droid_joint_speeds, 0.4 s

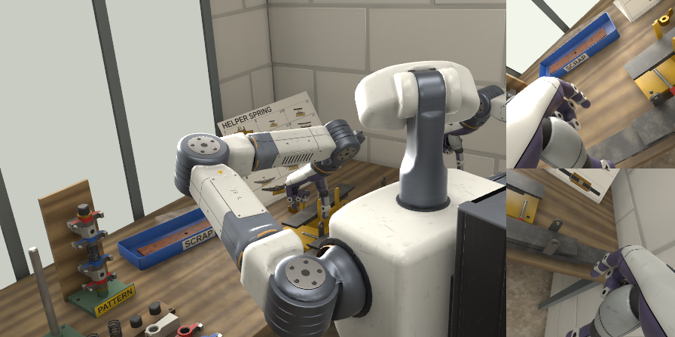R joints 49 97 -44 96 92 -58 6, 484 -570 968, 0 0 -100, 100 -7 0, 52, tips 15 0 125, 15 91 126, 6 43 74, -10 40 66, -21 39 60. L joints 108 0 -95 98 74 -97 111, 487 -95 984, -1 1 -100, -96 -28 0, 52, tips 15 -1 124, 15 -92 125, 6 -43 74, -10 -40 66, -21 -39 60. Torso joints 607. Base. Camera -501 608 1598, 80 -46 -38, -52 -85 -9

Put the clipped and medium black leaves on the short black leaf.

[0.33, -0.87, 0.22, -0.50, -0.34, -0.55, -0.50, 0.74, 0.003, 0.058, 0.000, 0.002, -0.063, -0.002, 0.001, 0.000, -0.008, 0.000, 0.000, -0.008, -0.001, 0.000, -0.005, -0.22, -0.49, 0.02, -0.74, -0.19, 0.03, -0.20, 0.46, 0.000, 0.000, 0.000, 0.000, 0.000, 0.000, 0.000, 0.000, 0.000, 0.000, 0.000, 0.000, 0.000, 0.000, 0.000, 0.001, 0.000, 0.000, 0.000]
